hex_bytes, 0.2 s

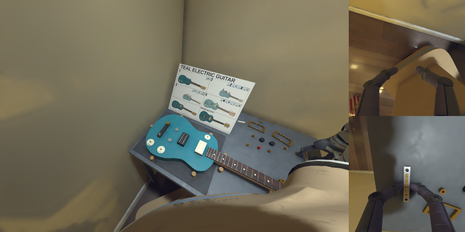R 658 568 225, 1 100 0, -86 1 51, 12, tips 0 -15 146, 0 13 147. L -322 913 -163, 0 100 0, 22 0 98, 40, tips 0 28 146, 0 -28 147. Base. Head -20 49. Camera 1344, 0 75 66, 100 0 0

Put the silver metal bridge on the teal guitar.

800800800800800800FFF8008557C88007657AC800800800800800800AED800800800800800800800800800800800
